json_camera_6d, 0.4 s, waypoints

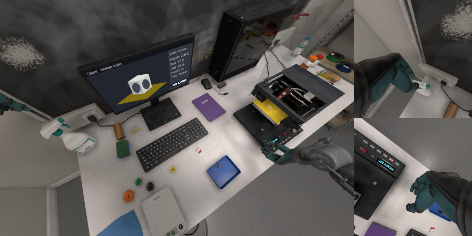R 447 141 599, -41 -35 84, 28 83 48, 36, tips 15 21 124, 23 72 125, 6 72 125, -10 41 66. L -511 -30 386, 14 30 94, 99 -2 -14, 9, tips 15 -30 124, 15 -64 126, 6 -44 74, -10 -40 65. Base. Camera 715, 0 -49 -87
{"right": {"position": [0.447, 0.141, 0.599], "rotation": [0.870, -0.428, 0.246, 0.276, 0.835, 0.477], "gripper": 0.036, "thumb": [0.015, 0.021, 0.124], "index": [0.023, 0.072, 0.125], "middle": [0.006, 0.072, 0.125], "ring": [-0.010, 0.041, 0.066]}, "left": {"position": [-0.511, -0.030, 0.386], "rotation": [0.018, -0.953, 0.303, 0.991, -0.024, -0.135], "gripper": 0.009, "thumb": [0.015, -0.030, 0.124], "index": [0.015, -0.064, 0.126], "middle": [0.006, -0.044, 0.074], "ring": [-0.010, -0.040, 0.065]}, "base": [0.000, 0.000, 0.000]}

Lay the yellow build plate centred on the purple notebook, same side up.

{"right": {"position": [0.537, 0.102, 0.610], "rotation": [0.870, -0.430, 0.242, 0.170, 0.721, 0.672], "gripper": 0.033, "thumb": [0.015, 0.022, 0.124], "index": [0.024, 0.071, 0.125], "middle": [0.006, 0.073, 0.125], "ring": [-0.010, 0.041, 0.066]}, "left": {"position": [-0.511, -0.031, 0.386], "rotation": [0.015, -0.953, 0.303, 0.990, -0.028, -0.137], "gripper": 0.009, "thumb": [0.015, -0.030, 0.125], "index": [0.015, -0.064, 0.125], "middle": [0.007, -0.043, 0.073], "ring": [-0.010, -0.040, 0.065]}, "base": [0.000, 0.000, 0.000]}
